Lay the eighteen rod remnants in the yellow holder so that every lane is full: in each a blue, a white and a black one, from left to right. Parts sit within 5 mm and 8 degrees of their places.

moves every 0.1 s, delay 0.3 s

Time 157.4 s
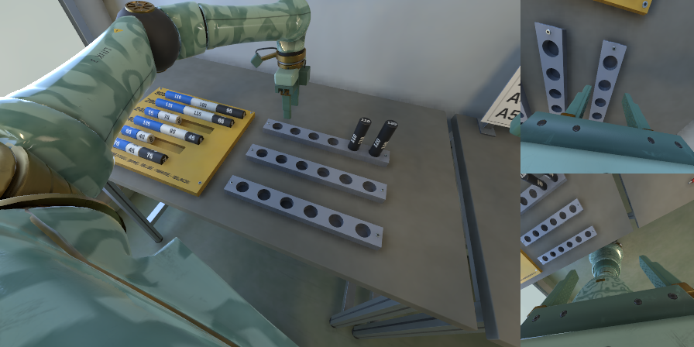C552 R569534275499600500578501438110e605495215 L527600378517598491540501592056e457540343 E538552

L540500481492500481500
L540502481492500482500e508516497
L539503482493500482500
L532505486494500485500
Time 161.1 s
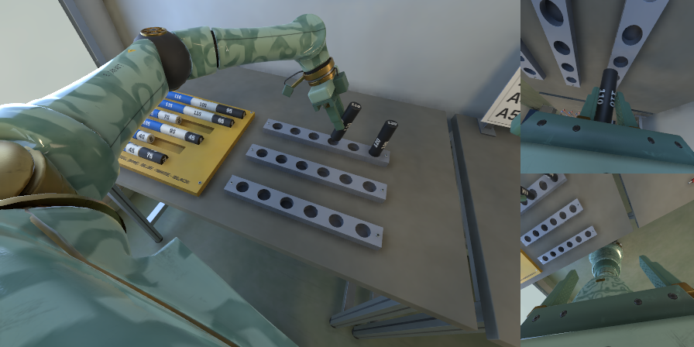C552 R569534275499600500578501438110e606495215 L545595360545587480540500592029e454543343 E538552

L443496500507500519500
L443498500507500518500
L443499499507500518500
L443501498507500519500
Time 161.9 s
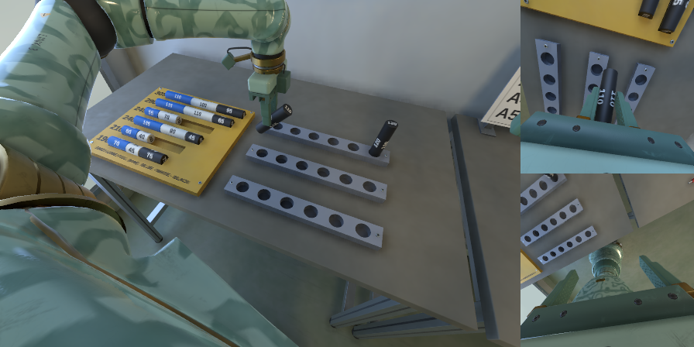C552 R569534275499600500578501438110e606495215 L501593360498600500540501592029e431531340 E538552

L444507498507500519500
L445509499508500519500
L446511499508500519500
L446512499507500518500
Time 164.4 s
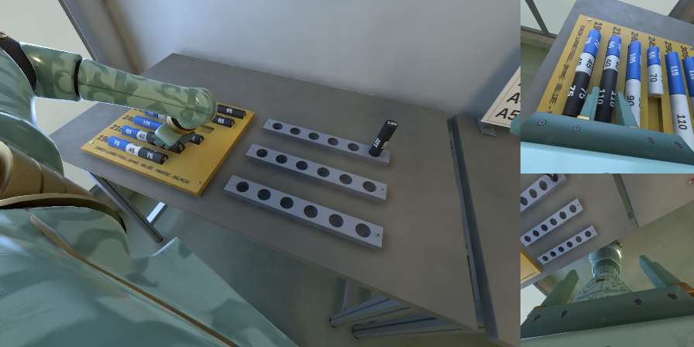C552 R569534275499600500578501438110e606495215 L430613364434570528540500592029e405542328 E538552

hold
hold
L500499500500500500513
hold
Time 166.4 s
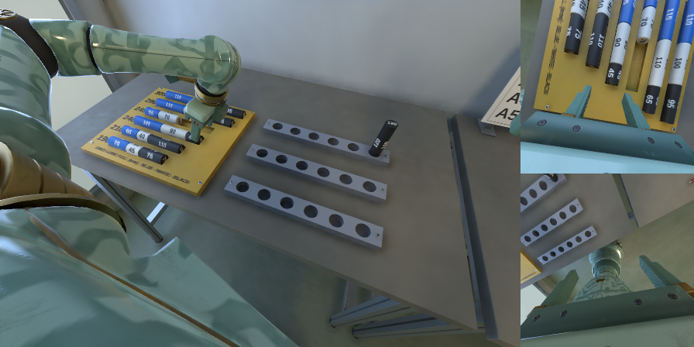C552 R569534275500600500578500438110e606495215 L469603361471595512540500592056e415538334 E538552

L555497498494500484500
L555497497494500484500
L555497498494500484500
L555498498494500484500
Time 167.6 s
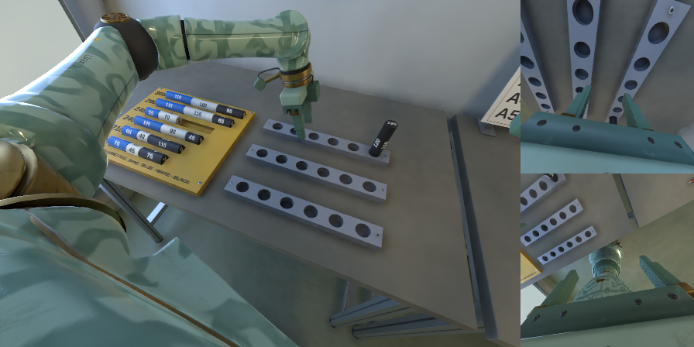C552 R569534275500600500578500438110e606495215 L539599359535592484540501592056e450543343 E538552

L556502497494500484500
L554503497494499484500
L544505497495499487500
L532506496497499490500
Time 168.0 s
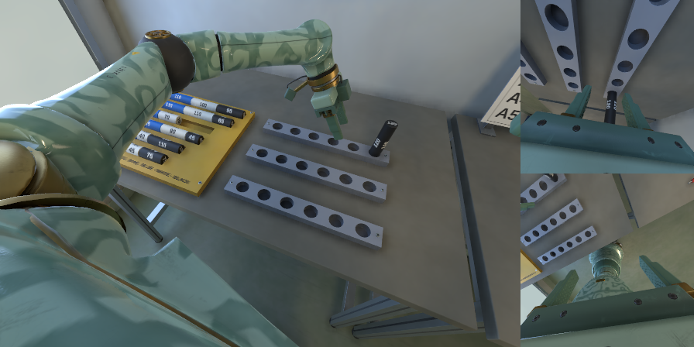C552 R569534275500600500578500438110e605495215 L562600357554580475541501591056e465550342 E538552

L518505497498499494500
L508504498
L503502499500500499500
hold
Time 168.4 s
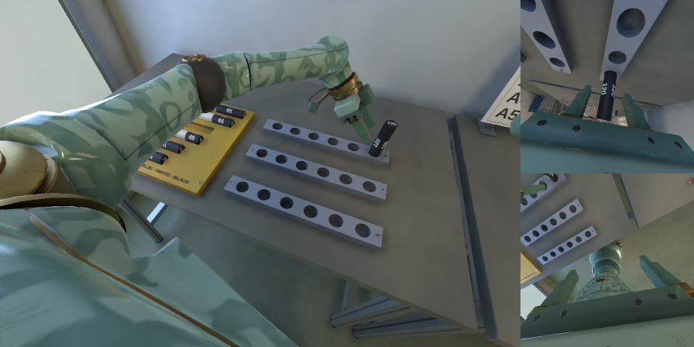C552 R569534275499600500578501438110e605495215 L574601356563572472540501592056e475556338 E538552

hold
hold
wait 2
L504505499
L509510498
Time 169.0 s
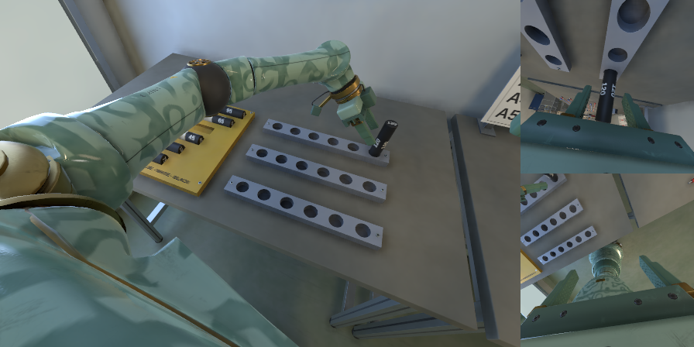C552 R569534275499600500578501438110e606495215 L575602356564572472540501592056e476557338 E538552

L511511497
L510509497500499499482
L506506497
L502504498
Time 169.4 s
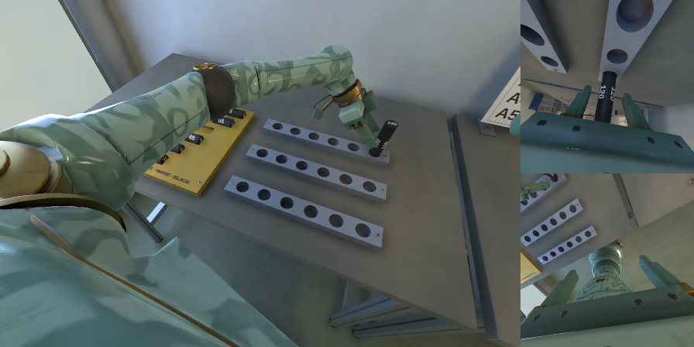C552 R569535275499600500578501438110e605495215 L578605355564572472540501592056e480558336 E538552

L501501499
hold
hold
L500499499500500500462
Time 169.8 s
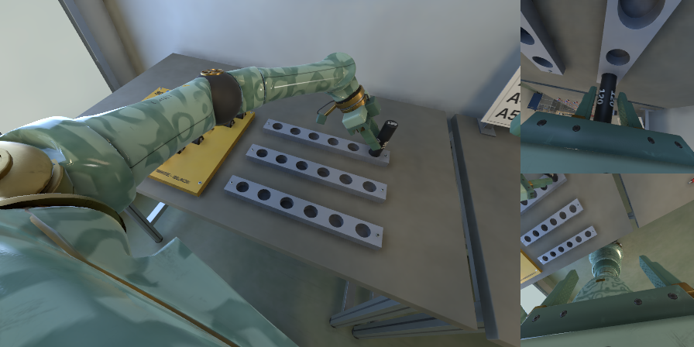C552 R569534275499600500578501438110e606495215 L580607354564571472539500592038e481560335 E538552

hold
hold
hold
hold
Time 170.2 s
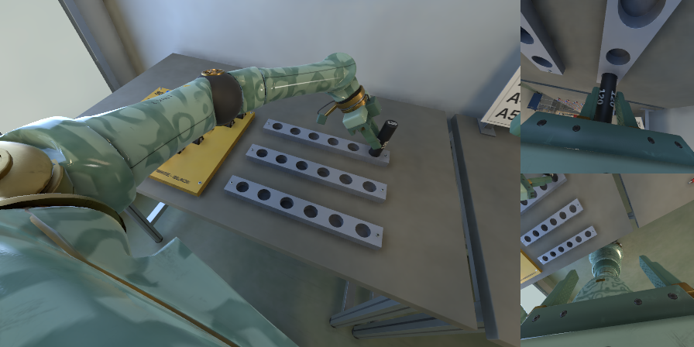C552 R569534275499600500578501438110e606495215 L580607354564571472539501592029e481559335 E538552

hold
L499488500
L497476500500500501500
L486474503502500505500e488478509
L472480506504500510500
L458486509506501514500
L450490510507501516500
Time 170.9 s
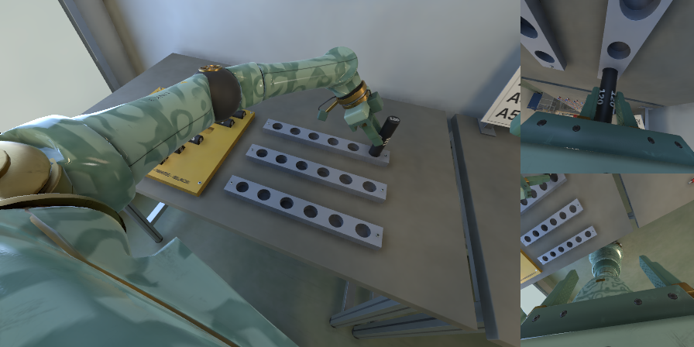C552 R569534275499600500578501438110e605495215 L579601354563572472539501592029e479555337 E538552

L446493511507500518500
L444496511507500518500
L444497511507500518500e474479505
L445499511507500519500e477479503
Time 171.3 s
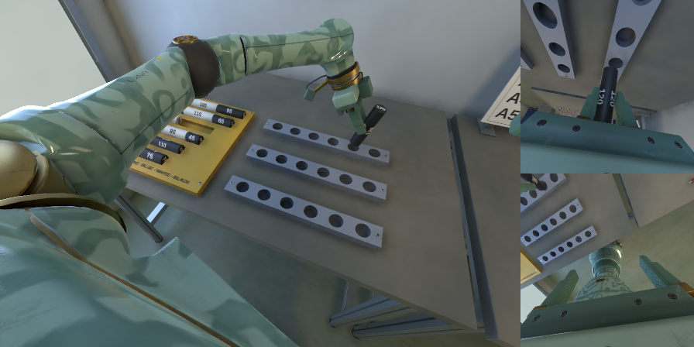C552 R569535275499600500578501438110e606495215 L561597358548586480539500592029e467545342 E538552

L445499511507500519500e481482502
L445500510507500518500e480486501
L445501510507500518500e480488500
L445503510507500519500e481490499
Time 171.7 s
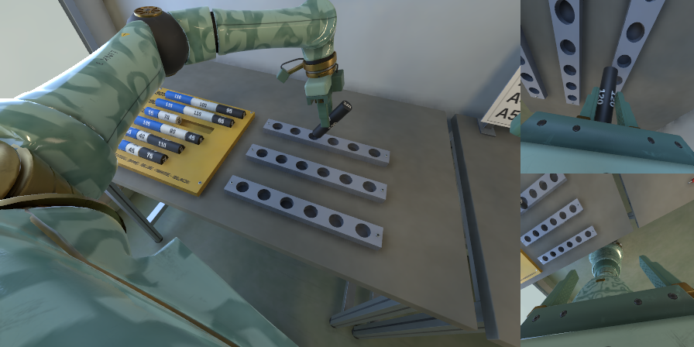C552 R569534274499600500578501438110e605495215 L538595363524597490539500592029e457537343 E538552

L446503511507500519500e484491499
L446503511507500518500
L446504511508500518500
L446505510508500519500
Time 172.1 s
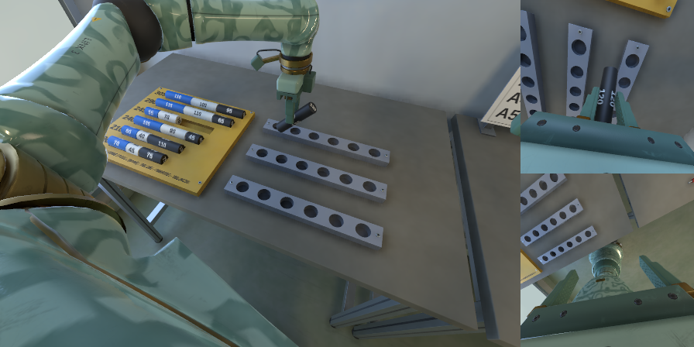C552 R569534274499600500578501438110e606495215 L516596368499600500539500592029e448533343 E538552

L446506510507500519500
L446507510507500519500
L447507511508500518500
L447508510508500518500
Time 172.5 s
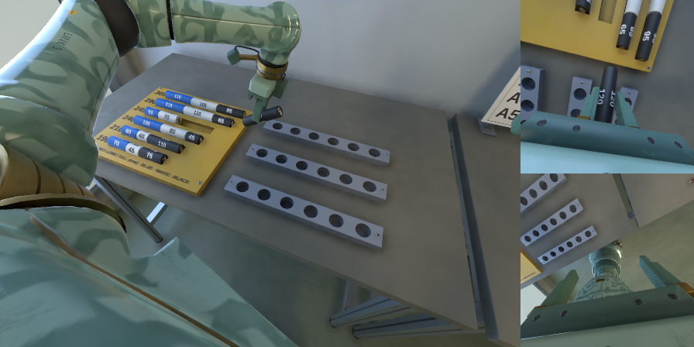C552 R569534274499600500578501438110e606495215 L494598372474596511539500592029e440532342 E538552

L447509510507500518500
L450510510507500518500
L459510509506500515500
L470508507505500511500
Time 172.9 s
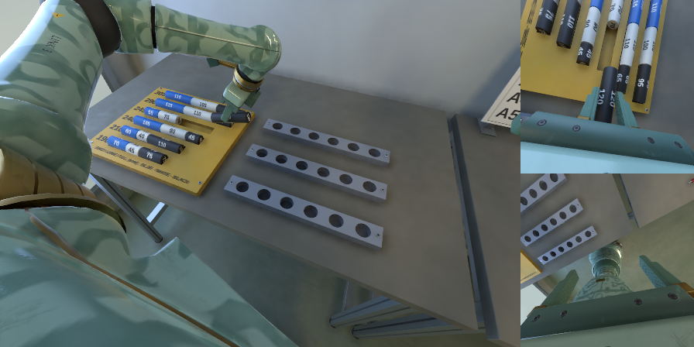C552 R569534274499600500578501438110e606495215 L472602377451584521539500592029e434533341 E538552

L482505504503500507500
L491503502
L497501501501500502500
hold
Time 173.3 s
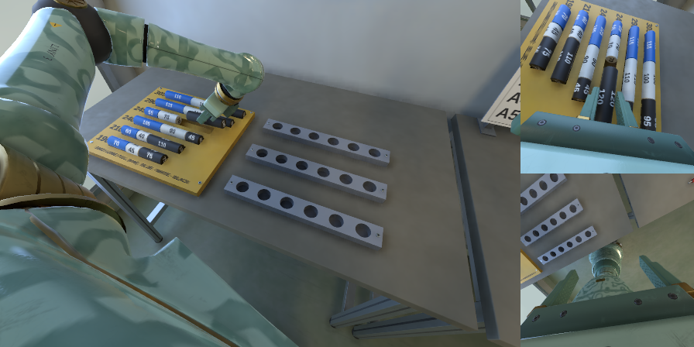C552 R569534274499600500578501438110e606495215 L456606380436572527539501592029e431536340 E538552

L500499499
hold
hold
hold
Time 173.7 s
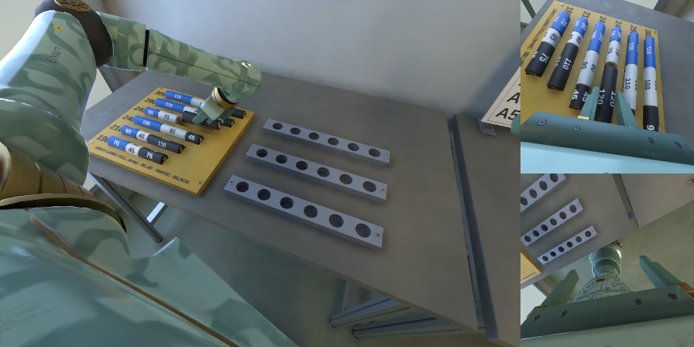C552 R569534274499600500578501438110e605495215 L455607381434570528539500592029e431536341 E538552

L492503504
L484507508
L480508509500501500500
L483507507
L490508503
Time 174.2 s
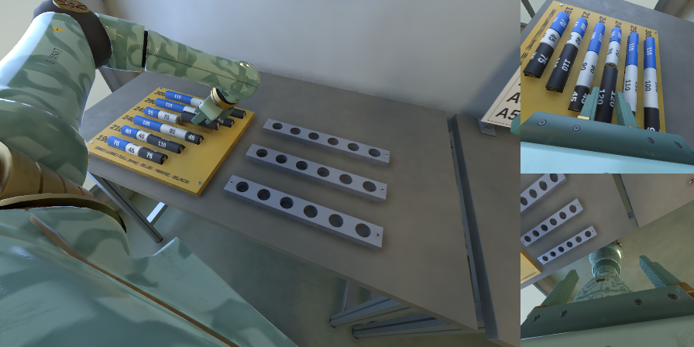C552 R569534275499600500578501438110e605495215 L452608382434570528539501592029e429537340 E538552

L497510501500500500500
L500509500
L500507500
L500504499
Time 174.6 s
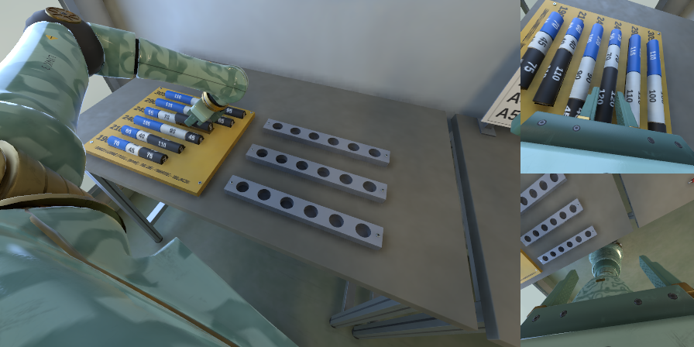C552 R569534275499600500578501438110e606495215 L447612384434570528540501592029e427540339 E538552

L500501499
hold
hold
L500499499500500500513
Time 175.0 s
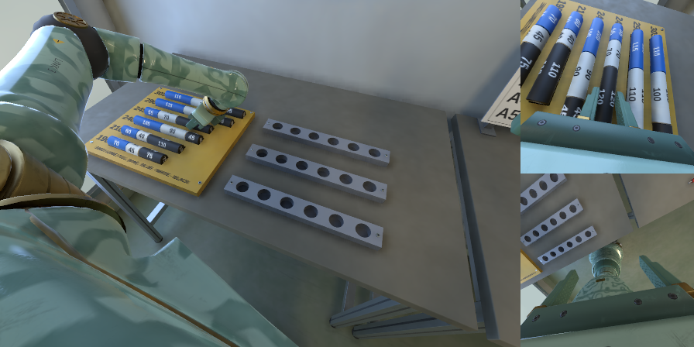C552 R569534275499600500578501438110e605495215 L447614384434570528540501592029e427541340 E538552

hold
hold
hold
hold
hold
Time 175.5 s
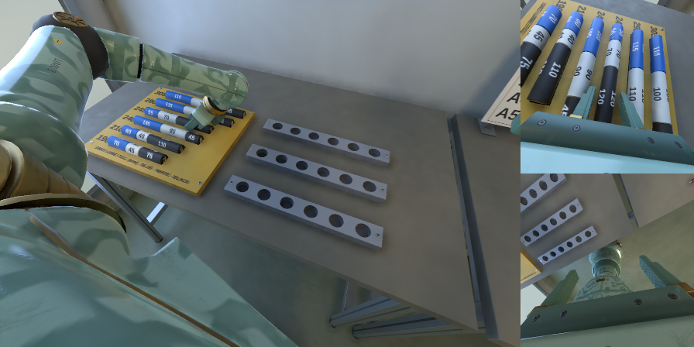C552 R569534275499600500578501438110e605495215 L447614384434570528540501592042e427541340 E538552

L500489499
L501477499500500499538e495487498
L502468499498500494500
L501465498495500490500
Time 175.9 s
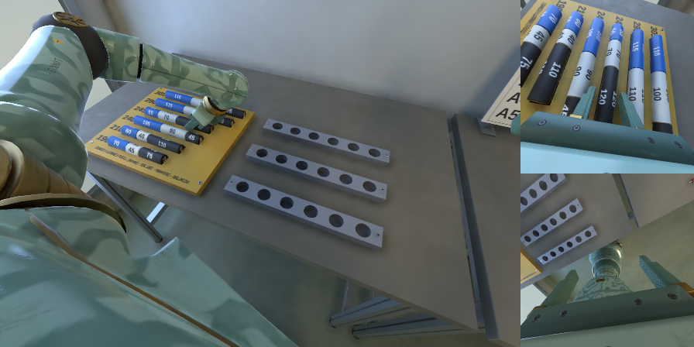C552 R569534274499600500578501438110e605495215 L447613384434570528540501592042e427540339 E538552

L499461498494499487500
L498457498493499485500
L497456496493500484500
L495457495493500484500
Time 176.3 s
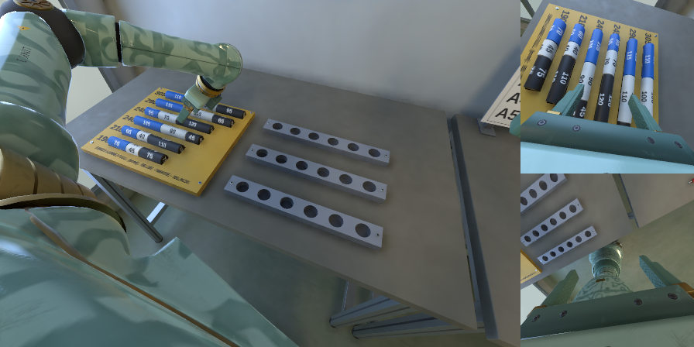C552 R569535275499600500578501438110e606495215 L448599384444579524540501592080e419534336 E538552

L495465496494500487500
L496475497496499491500
L497485498498499495500
L498492499499500498500
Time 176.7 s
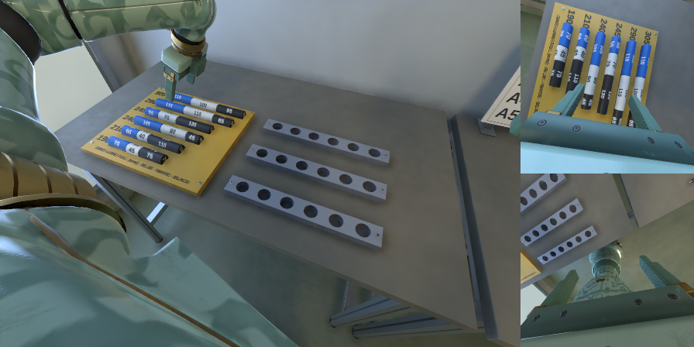C552 R569534275499600500578501438110e606495215 L447582382463592516540501592080e409532330 E538552

hold
hold
L500499500
hold
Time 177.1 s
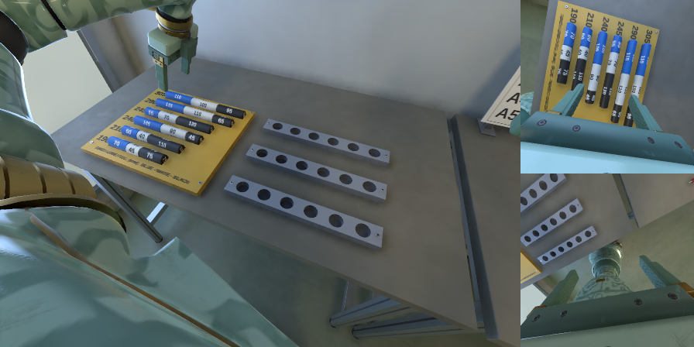C552 R569534275499600500578501438110e606495215 L446578382468594513540501592080e407531329 E538552

hold
hold
hold
hold
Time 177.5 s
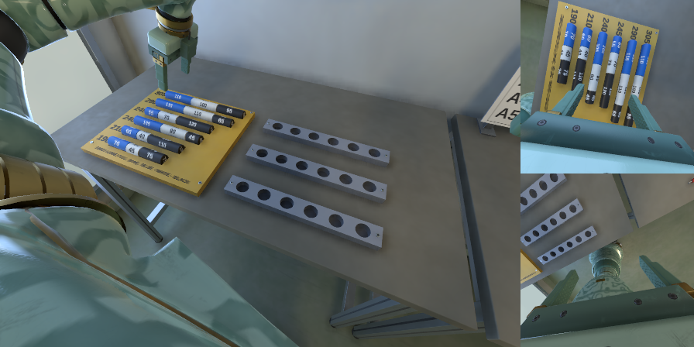C552 R569534275499600500578501438110e606495215 L446577382468594513540501592080e407531329 E538552

hold
hold
hold
hold
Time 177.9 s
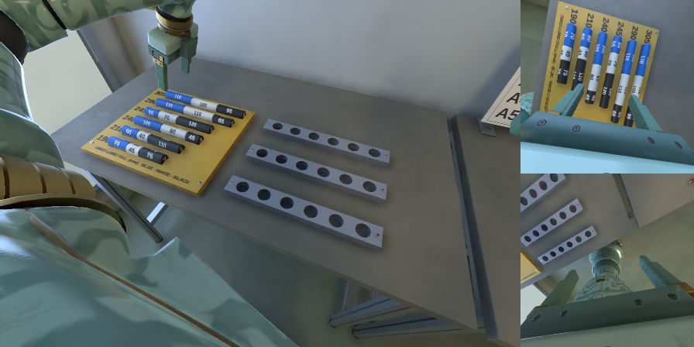C552 R569534275499600500578501438110e606495215 L446577382468594513540501592080e407531329 E538552

done
